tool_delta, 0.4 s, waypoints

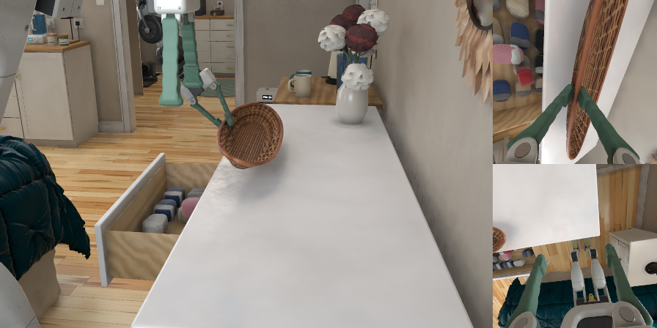R -102 162 803, 0 100 0, -13 0 -99, 124. L -61 391 1429, 58 81 -8, 81 -58 -11, 7. Camera 1331, 0 34 94, 100 1 0

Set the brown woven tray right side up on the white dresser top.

R500500500 L499534572474500500493
